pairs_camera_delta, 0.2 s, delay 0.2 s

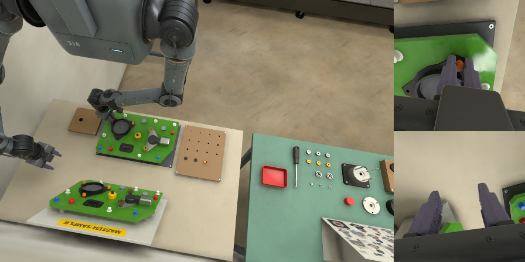R -656 137 978, -5 40 92, 30 -87 39, 54. L -469 -69 1173, -5 40 91, 41 -83 39, 12. Base. Camera 1135, 5 -40 -92

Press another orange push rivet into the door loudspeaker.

R: position x=+0 y=+0 z=+0 | L: position x=+0 y=+4 z=+10 grip=-12
